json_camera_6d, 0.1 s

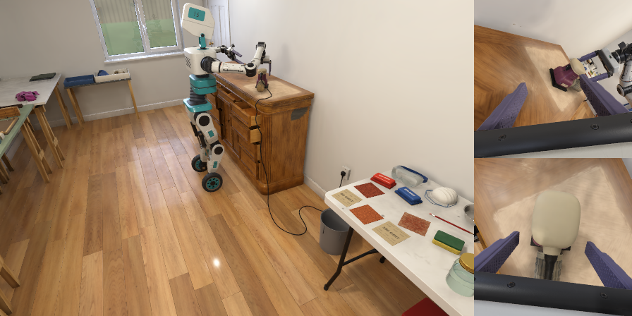R 218 -735 2375, 9 63 77, 98 7 -16, 126. L 45 -960 2653, 71 57 -41, -20 -39 -90, 100. Base. Camera 1669, -4 -86 -52
{"right": {"position": [0.218, -0.735, 2.375], "rotation": [0.154, -0.774, 0.615, 0.984, 0.065, -0.165], "gripper": 0.126}, "left": {"position": [0.045, -0.960, 2.653], "rotation": [0.677, -0.718, 0.162, -0.201, -0.392, -0.897], "gripper": 0.100}, "base": [0.000, 0.000, 0.000]}

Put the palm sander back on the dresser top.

{"right": {"position": [0.214, -0.762, 2.342], "rotation": [0.155, -0.769, 0.621, 0.984, 0.063, -0.167], "gripper": 0.126}, "left": {"position": [0.045, -0.960, 2.653], "rotation": [0.677, -0.718, 0.162, -0.201, -0.392, -0.898], "gripper": 0.100}, "base": [0.000, 0.000, 0.000]}
